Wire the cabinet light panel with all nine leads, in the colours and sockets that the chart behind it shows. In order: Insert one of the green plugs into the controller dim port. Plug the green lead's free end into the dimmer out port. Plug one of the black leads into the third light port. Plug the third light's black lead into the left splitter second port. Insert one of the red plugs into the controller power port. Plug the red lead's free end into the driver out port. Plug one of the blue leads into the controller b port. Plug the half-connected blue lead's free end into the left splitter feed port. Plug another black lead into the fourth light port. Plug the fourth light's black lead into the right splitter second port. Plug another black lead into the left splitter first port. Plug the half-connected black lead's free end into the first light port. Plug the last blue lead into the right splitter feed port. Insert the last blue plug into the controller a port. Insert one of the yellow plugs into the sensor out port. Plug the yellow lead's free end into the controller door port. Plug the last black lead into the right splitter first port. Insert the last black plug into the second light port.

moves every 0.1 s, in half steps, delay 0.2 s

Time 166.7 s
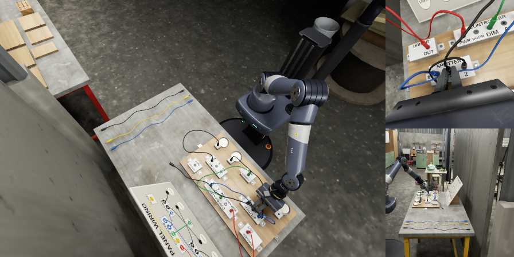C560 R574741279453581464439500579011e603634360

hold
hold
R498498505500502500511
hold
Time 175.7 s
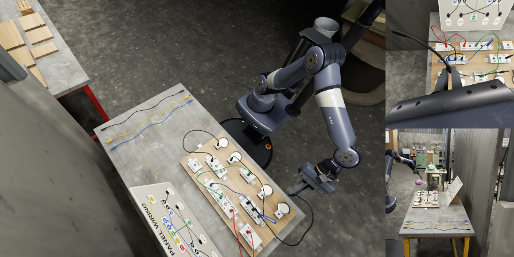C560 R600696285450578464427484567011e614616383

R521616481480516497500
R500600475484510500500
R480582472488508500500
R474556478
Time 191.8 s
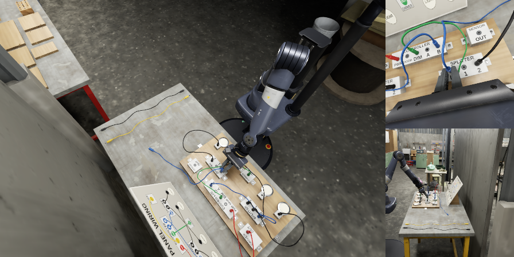C560 R541737323455583467440500580011e585616385

hold
hold
hold
R499496503499502503500
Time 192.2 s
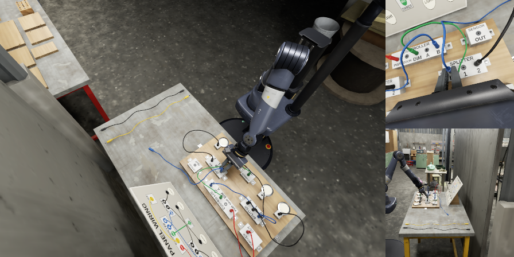C560 R540737324455583467440500580011e585616385

R499494503497504506500
R501494502494506510500
R501496502492508514500
R498498501490510519500
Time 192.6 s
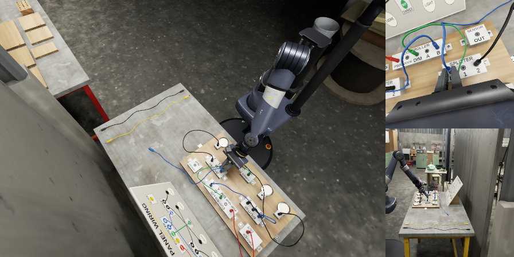C560 R540736324452581466442499581011e586616385

R498496501487512526500
R498496501484514529500
R499498498483514530500
R499502498487512521500
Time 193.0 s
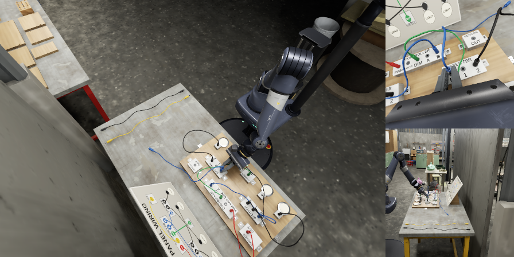C560 R540736324440572465448497585011e588618381

R500502500492508514500
R499502503495504507500
hold
R499500503498500501500
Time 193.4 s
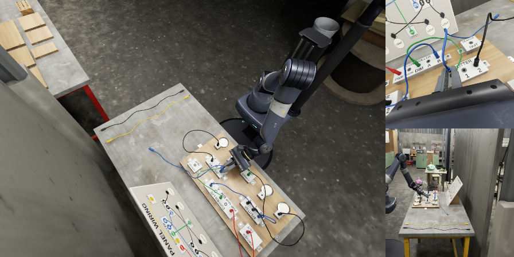C560 R540736323425556465456497590011e591623373

hold
hold
hold
hold
R499500503503500494500
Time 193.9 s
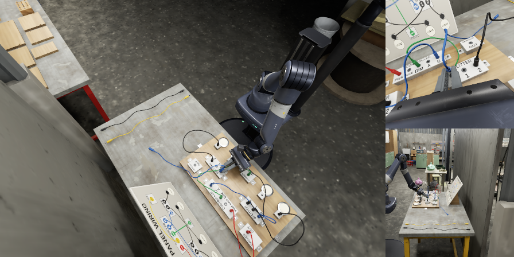C560 R540736323425556465456497590011e591624372

R499500503506500485500
R499500503507500480500
R500500504507500480500
R500498504508500482500
R499498503508500482500
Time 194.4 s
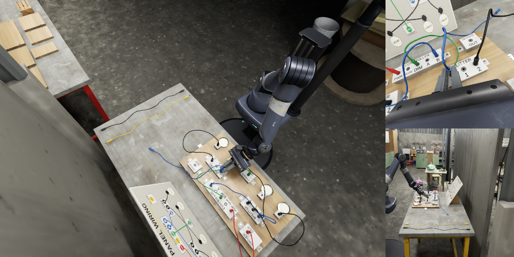C560 R540737324430563467456498590011e590621376

R501500502507500480500
R502500503507500480500
R502498503506500483500
R502500503506500483500
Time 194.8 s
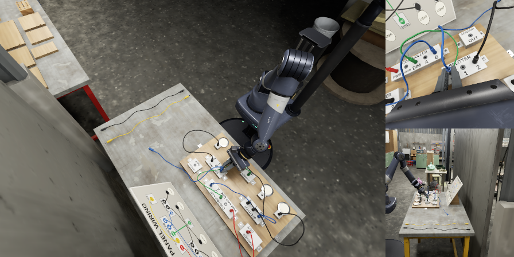C560 R540737324440574471456499590011e588619380

R501500502
R501500502502500496500
R501502502
R499506503
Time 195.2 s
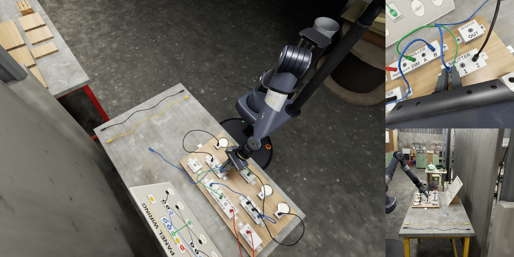C560 R540737324449582474456501590011e587617383

R499508503
R499508503
R499510503
R499514503
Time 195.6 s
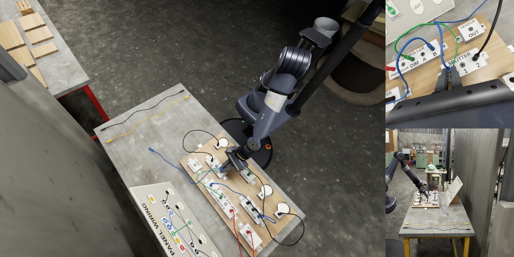C560 R540738324449582475456500590011e587618382

R498520501
R497524502
R496528500
R494526501
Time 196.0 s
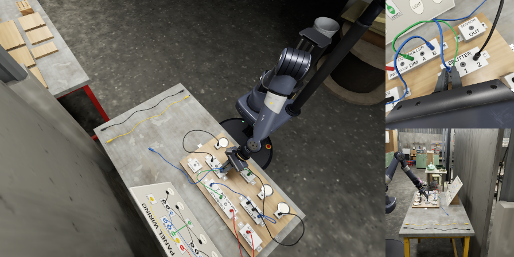C560 R541739324448582474456500590011e586619380

R494526501501500497500
R496524500
R497512502
R499500503
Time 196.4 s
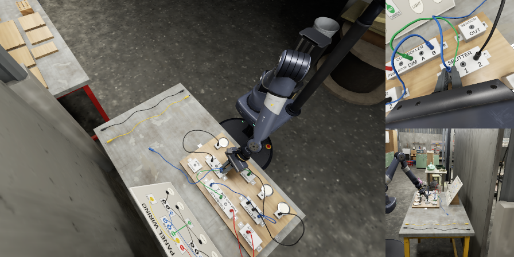C560 R541740324447581474455500590011e586620379

R500496504
hold
hold
R500496504500500500511
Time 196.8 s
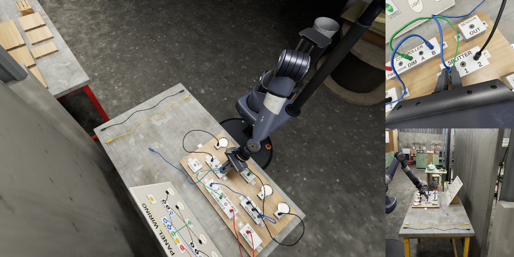C560 R540740324449582474455500590011e586619380

hold
hold
hold
hold
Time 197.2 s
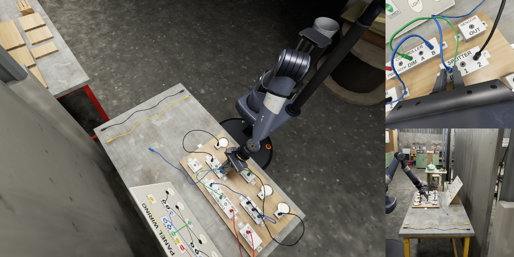C560 R540740324449582474455501590021e586619380

hold
R508478507
R518456511
R517440513507494501500
R509434516514488501500
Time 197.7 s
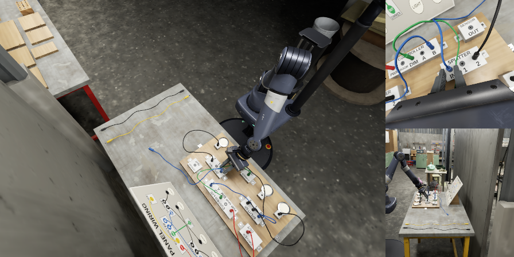C560 R542737324449582474455501590022e587618382

R488432516521482500500
R465442520527476499509
R437456522534470499500
R421474526538466499500
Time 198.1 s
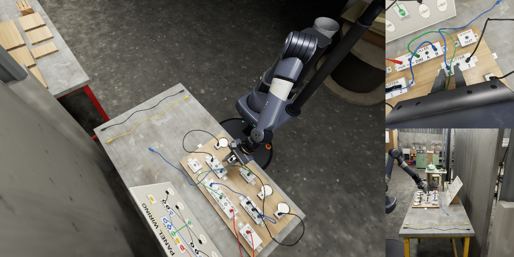C560 R541723327451585479446490584022e591611393

R408486529543462499500
R405492531546458499500
R407496530548456500500
R411498530549456502500
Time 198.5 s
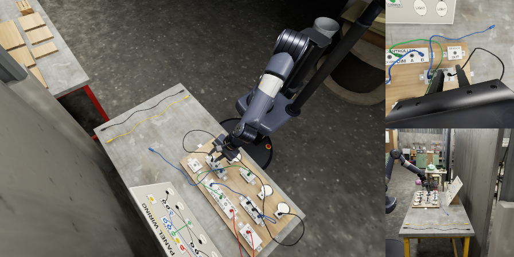C560 R524718333456590492427470561031e585612395

R413498529549456502500
R413498529550456499500
R416498527548458500500
R416500527549456502500
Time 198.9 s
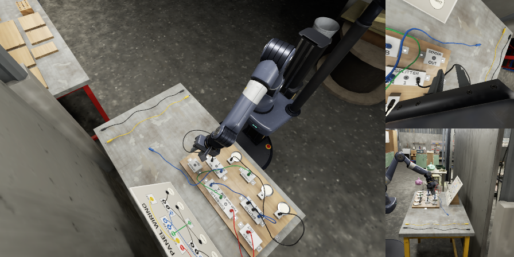C560 R504718339456589511413455520031e575617390

R417498528548456500500
R414498530548456500500
R413502529548458500500
R410506528549456502500
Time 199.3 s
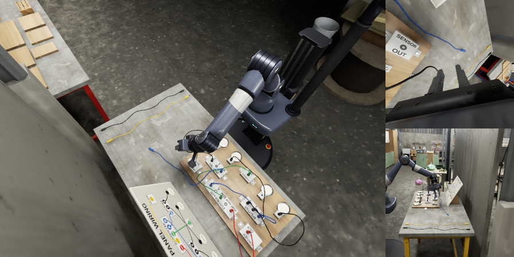C560 R486718344450583527414456474031e565625384

R407514530549456502500
R409524531547458501500
R416554527547458501500
R429578522544458500500
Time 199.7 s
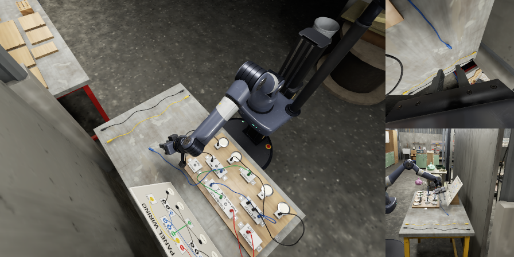C560 R466720351440571537428473435031e555635381

R452586516535468501500
R467580514525476500500
R479564512513486499500
R486538508
